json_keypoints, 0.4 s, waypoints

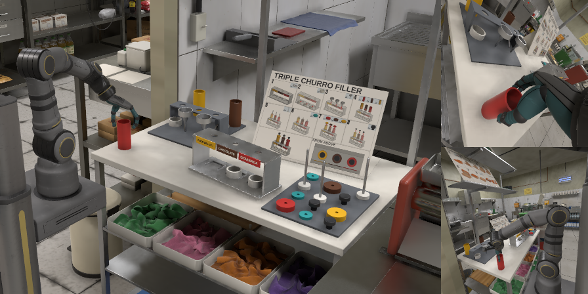R 375 14 89, 0 0 -100, 58 -82 0, 57, tips 13 4 105, 18 74 105, 3 74 105. Base. Camera -1011 -1387 890, 74 53 -41, 59 -81 3
{"arm": {"points": [375.5, 13.9, 208.8, 353.1, 45.2, 88.8, 397.6, -18.0, 88.9], "thumb": [13.0, 4.2, 104.6], "index": [18.0, 74.2, 105.3], "middle": [3.4, 73.9, 105.1]}, "base": [0.0, 0.0, 0.000]}

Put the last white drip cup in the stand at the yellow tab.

{"arm": {"points": [380.5, 10.0, 240.7, 365.6, 44.6, 120.3, 407.8, -20.9, 121.5], "thumb": [13.0, 3.9, 104.5], "index": [18.0, 74.5, 105.4], "middle": [3.4, 73.3, 105.2]}, "base": [0.0, -0.2, 0.000]}
